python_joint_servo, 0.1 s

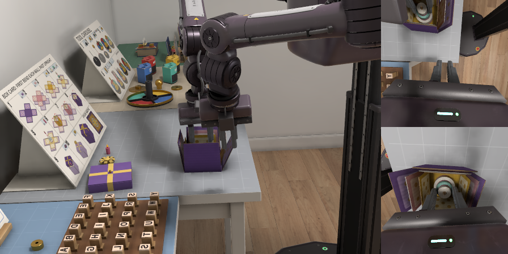R joints 96 7 -116 93 -65 4 94, 426 8 55, 0 -1 -100, 99 -14 0, 36. L joints 94 59 -102 113 -71 16 39, 401 178 131, -16 -32 -94, -96 29 6, 12. Torso joints 740. Base. Camera 695 1123 568, -20 -91 -37, -97 24 -6
right.servo_j([1.673, 0.125, -2.029, 1.632, -1.127, 0.073, 1.642])
right.gripper.move(0.036)
left.servo_j([1.636, 1.023, -1.784, 1.972, -1.241, 0.284, 0.686])
left.gripper.move(0.012)
torso.move(0.740)
base.move(0.000, 0.000, 0.000)

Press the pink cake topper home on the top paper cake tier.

right.servo_j([1.686, 0.130, -2.017, 1.643, -1.139, 0.081, 1.647])
